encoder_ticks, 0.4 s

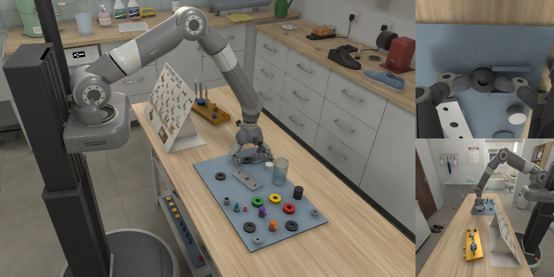R joints -15 59 -11 92 9 36 -28, 634 71 16, 0 0 -100, 98 22 0, 32, tips 0 -31 159, 30 106 170, 0 25 160, -30 106 170. Torso joints 880. Base. Camera 268 -1061 936, 14 81 -57, 99 -17 0
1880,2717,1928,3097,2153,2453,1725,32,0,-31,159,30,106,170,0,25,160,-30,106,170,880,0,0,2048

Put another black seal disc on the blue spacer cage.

1877,2688,1923,3110,2143,2472,1724,17,0,-13,150,30,97,175,0,0,146,-30,96,175,880,0,0,2048
